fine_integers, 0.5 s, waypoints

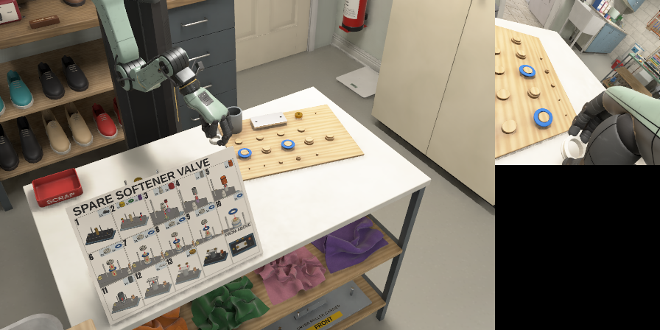R 375 443 101, 1 0 -100, 40 91 0, 31, tips 19 31 148, 31 80 150, 8 82 150, -14 52 67. Base. Camera 1536 791 1042, -73 -16 -66, -20 98 -1
37511,44263,10136,6477,30665,-47,3107,1950,3088,14840,3108,8034,14962,821,8175,14956,-1357,5154,6709,0,0,0

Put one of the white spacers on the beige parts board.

28814,48799,6166,4052,31174,-5,1587,2152,5284,14233,2900,7041,14660,809,7078,14554,-1355,5131,6774,-3,-3,4
